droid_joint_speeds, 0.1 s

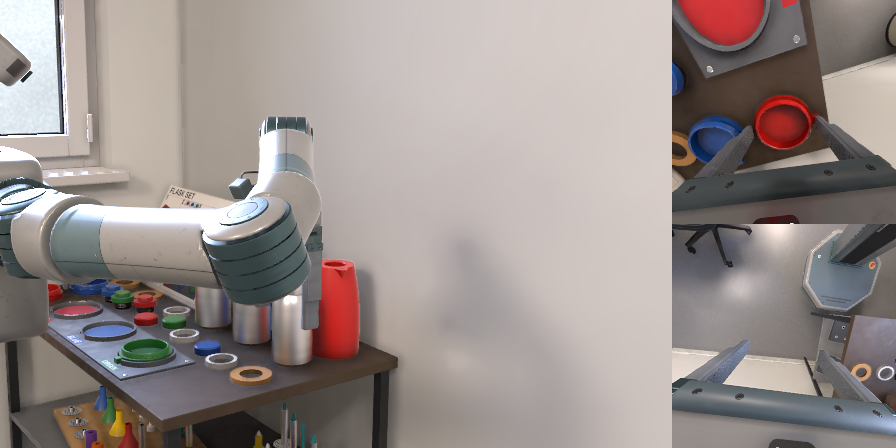R joints 105 76 -82 132 -72 105 -122, 397 -389 260, 0 0 -100, 0 100 0, 128. L joints 109 102 -120 94 75 -78 80, 349 778 31, 1 17 -98, -99 10 1, 115. Torso joints 630. Base. Camera -243 -1421 626, 57 80 -19, 82 -58 2

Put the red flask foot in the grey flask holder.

[0.00, 0.00, 0.00, 0.00, 0.00, 0.00, 0.00, 0.00, 0.00, 0.03, 0.01, 0.03, -0.04, 0.04, 0.02, 0.42, 0.000, 0.000, 0.000, 0.00]
